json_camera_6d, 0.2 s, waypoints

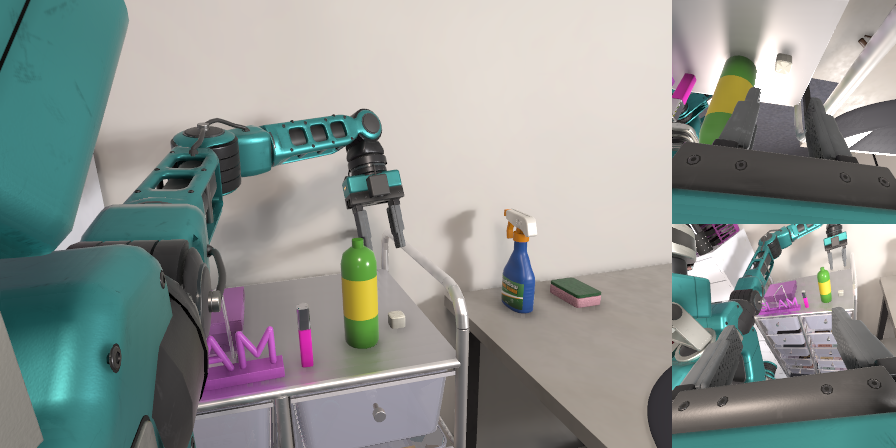R 166 -39 13, -46 1 89, 89 -4 46, 94. L 83 34 712, 19 98 -10, 97 -17 19, 48. Camera 357, -6 -96 -26
{"right": {"position": [0.166, -0.039, 0.013], "rotation": [-0.042, -0.999, -0.011, 0.886, -0.043, 0.461], "gripper": 0.094}, "left": {"position": [0.083, 0.034, 0.712], "rotation": [-0.168, 0.136, 0.976, 0.968, -0.166, 0.190], "gripper": 0.048}}

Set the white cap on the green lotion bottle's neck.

{"right": {"position": [0.166, -0.040, 0.013], "rotation": [-0.042, -0.999, -0.011, 0.886, -0.043, 0.462], "gripper": 0.094}, "left": {"position": [0.086, 0.065, 0.722], "rotation": [-0.205, 0.156, 0.966, 0.965, -0.133, 0.226], "gripper": 0.048}}
